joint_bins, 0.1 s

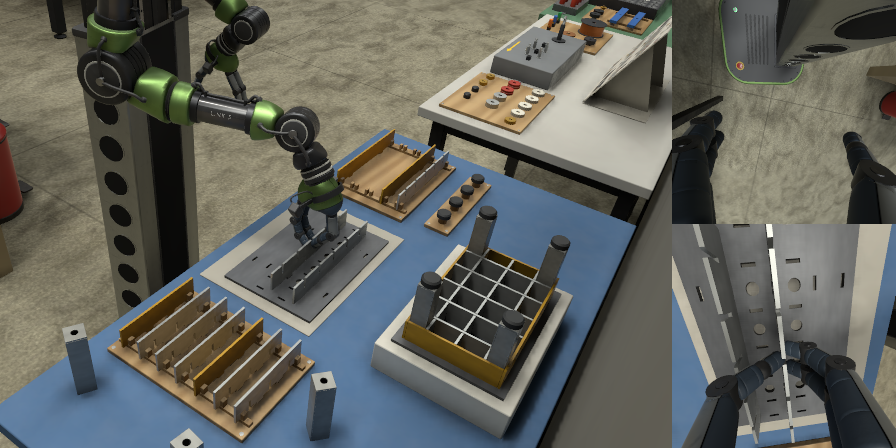R joints -11 -17 103 -16 -55 -152, 393 -178 51, -8 1 -100, -98 19 9, 0, tips 0 -8 144, 12 7 146, -12 7 146. L joints 3 -62 122 -4 -106 -5, -49 223 78, -10 0 -99, -99 5 10, 126, tips 0 75 145, 12 -74 147, -12 -74 147. Torso joints 788. Base. Camera 727 -1098 822, -24 77 -60, 93 36 9

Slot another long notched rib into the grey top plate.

128 129 127 128 128 128 0 128 128 128 128 128 128 128 128 128 128 128 128 128 128 128 255 128 128 128 128 128 128 128 128 128 128 128 128 128
